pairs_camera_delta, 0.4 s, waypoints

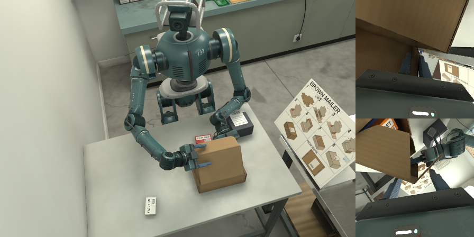R 129 166 1282, 82 -5 56, -24 -94 26, 74. L 284 182 1363, 40 87 -30, 90 -31 30, 20. Base. Camera 1284, -8 -65 -76

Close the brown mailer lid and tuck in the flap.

R: position x=+0 y=+0 z=+1 rotation rx=+0.0 ry=-0.1 rz=+0.0 grip=+1 | L: position x=+3 y=-26 z=+7 rotation rx=+5.0 ry=+7.9 rz=+5.0 grip=+5 | base forward=+0 left=+0 turn_left=+0.0
